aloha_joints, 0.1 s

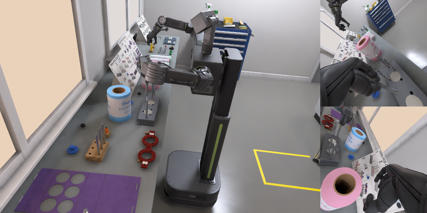R joints 2 101 11 96 125 -72 -38, 444 -420 1136, 0 0 -100, 70 71 0, 20, tips 14 16 91, 14 61 91, 5 36 62, -9 33 56, -18 33 50. L joints 115 41 -112 121 114 -41 -17, 402 28 1043, 0 1 -100, -8 100 1, 4, tips 13 -29 104, 20 -45 105, 5 -47 106, -9 -36 47, -18 -35 43. Torso joints 723. Base. Camera 191 1368 1735, 7 -83 -55, -99 -12 5
[2.013, 0.719, -1.948, 2.106, 1.993, -0.723, -0.290, 0.05, 0.013, -0.029, 0.104, 0.020, -0.045, 0.105, 0.005, -0.047, 0.106, -0.009, -0.036, 0.047, -0.018, -0.035, 0.043, 0.038, 1.768, 0.189, 1.683, 2.181, -1.248, -0.668, 0.25, 0.014, 0.016, 0.091, 0.014, 0.061, 0.091, 0.005, 0.036, 0.062, -0.009, 0.033, 0.056, -0.018, 0.033, 0.050, 0.723, 0.000, 0.000, 0.000]

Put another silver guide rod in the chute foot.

[1.958, 0.591, -2.008, 2.139, 1.831, -0.581, -0.155, 0.00, 0.013, -0.038, 0.102, 0.019, -0.041, 0.104, 0.005, -0.041, 0.102, -0.009, -0.036, 0.047, -0.018, -0.035, 0.044, 0.041, 1.767, 0.188, 1.684, 2.179, -1.249, -0.667, 0.25, 0.013, 0.016, 0.090, 0.013, 0.061, 0.091, 0.005, 0.036, 0.062, -0.009, 0.034, 0.055, -0.018, 0.033, 0.050, 0.723, 0.000, 0.000, 0.000]
